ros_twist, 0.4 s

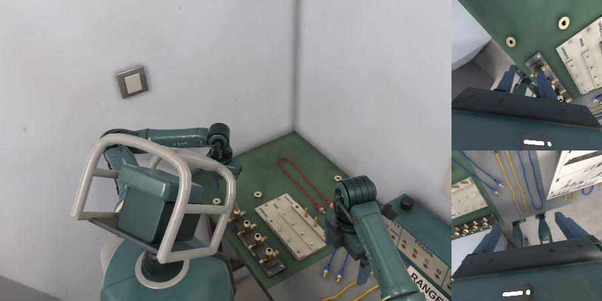R 413 -51 267, 0 0 -100, 0 -100 0, 110. L 309 421 120, 0 -1 -100, 70 -71 0, 44. Base. Camera -5 -517 1096, 26 73 -64, 92 -39 -8

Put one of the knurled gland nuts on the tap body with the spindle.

right_twist: {linear: {x: 0.000, y: 0.000, z: 0.000}, angular: {x: 0.00, y: 0.00, z: 0.00}}
right_gripper: {position: 0.110}
left_twist: {linear: {x: -0.028, y: 0.103, z: -0.093}, angular: {x: 0.02, y: -0.01, z: 1.15}}
left_gripper: {position: 0.044}
cmd_vel: {linear: {x: 0.000, y: 0.000}, angular: {z: 0.000}}
